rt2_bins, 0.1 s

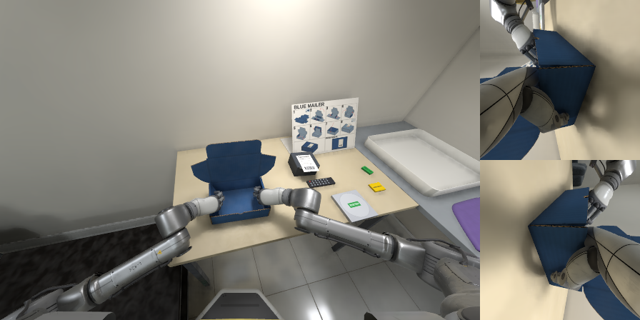R 550 -101 31, 74 15 -65, -18 98 3, 5, tips 16 36 134, 25 58 135, 7 58 136, -11 58 131. L 514 123 38, 77 7 -64, -12 99 -3, 18, tips 16 -35 133, 24 -71 135, 6 -68 134, -11 -67 131. Base. Head 0 45. Camera 134 -1 666, 71 0 -71, 0 -100 0

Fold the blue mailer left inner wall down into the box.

0 128 128 128 128 128 128 255 128 128 128 128 128 128 128 128 128 128 128 128 128 128 129 128 128 128 248 128 127 128 128 129 128 128 129 128 128 128 128 128 128 128 128 128
